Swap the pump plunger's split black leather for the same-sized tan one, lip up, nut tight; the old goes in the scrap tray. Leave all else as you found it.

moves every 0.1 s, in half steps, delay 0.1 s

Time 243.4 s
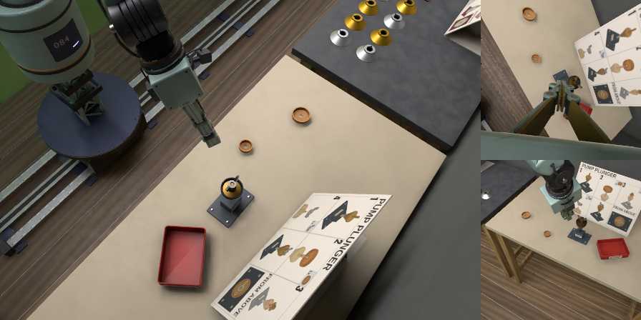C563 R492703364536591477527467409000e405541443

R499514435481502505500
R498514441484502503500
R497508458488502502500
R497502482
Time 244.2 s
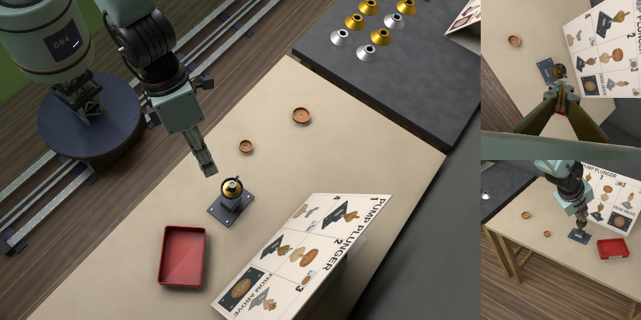C563 R491707349532588466527457414000e409546436

R519514503517498517500
R525520502520498521500
R521516504520498521500
R519516505522498520500
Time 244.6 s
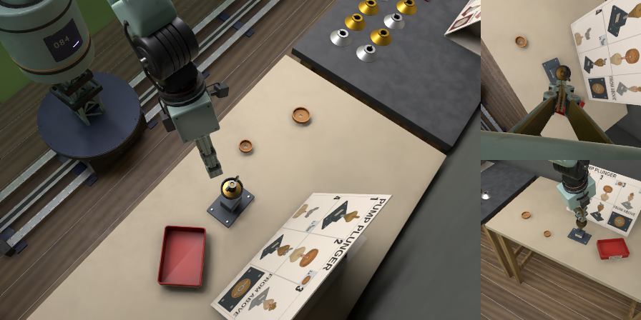C563 R495709349522595477533471410000e414551433

R519522505522496520500
R517524503522498520500
R513524502520498519500
R508530501515498516500
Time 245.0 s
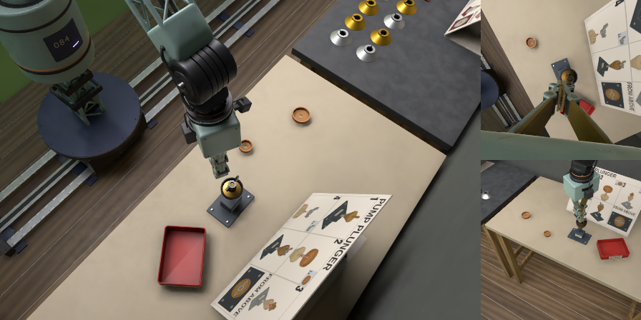C563 R498714350506600493537491407000e423561426

R500530500510500510500
R492520489505500503500
R486506476
R490500469
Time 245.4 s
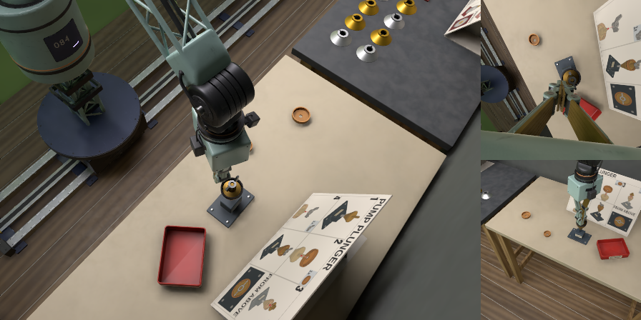C563 R497719348500600500538500407000e428570420

R502500467500498500500
R510500468
R516498467
R525500467498498498500
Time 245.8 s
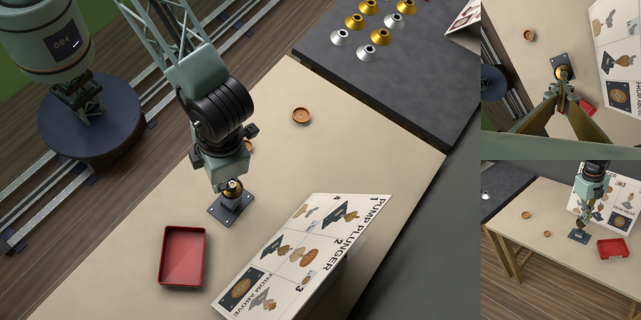C563 R498718341500600501539501408000e428574416

R536502471
R543500490498498500500
R548502510
R549500522498498498500
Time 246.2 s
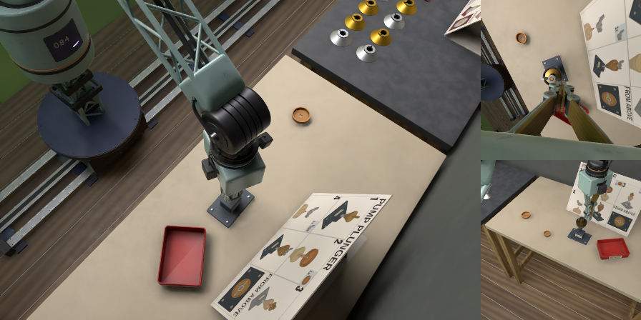C563 R505718337499600501540501408000e432580413

R545500526
R527500538
R511502549500498500500
R491502552
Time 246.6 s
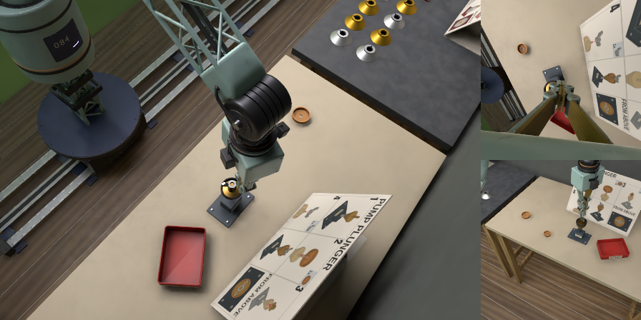C563 R513718345499600500541500409000e437580418

R484500546
R485498529
R494498511
hold
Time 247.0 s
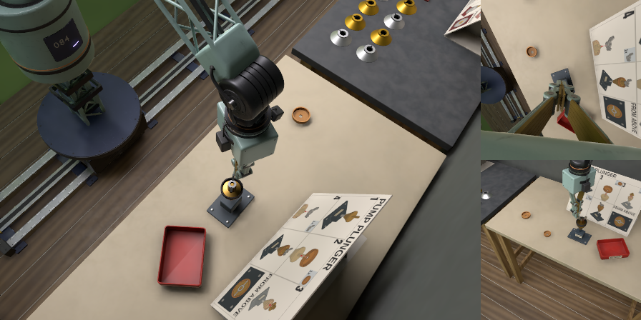C563 R511718352500600499542499409000e435575422

hold
R478500502502498500500
R458500501
R448498493
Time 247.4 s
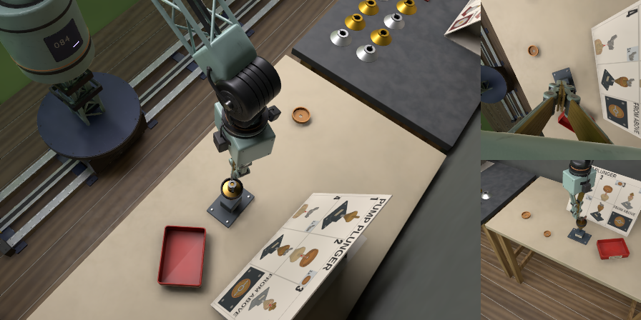C563 R508718352500600500542500409000e435574422

R452500482500498500500
R456498471
R465498466
R486502456
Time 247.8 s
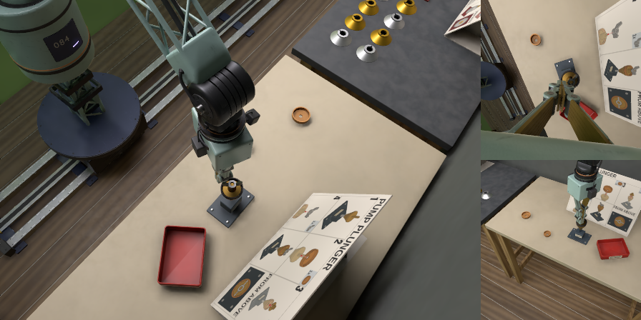C563 R497718347501600500543499410000e427570419

R510502452500498502500
R526500453
R535500459
R544500482498498500500
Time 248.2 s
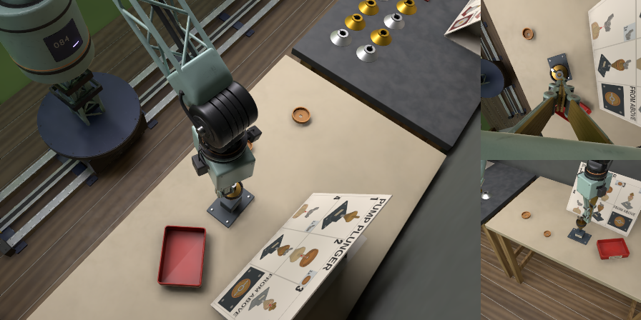C563 R501718337500600501544501410000e430578413

R550502507
R551500521
R545500526
R531500537500498498500
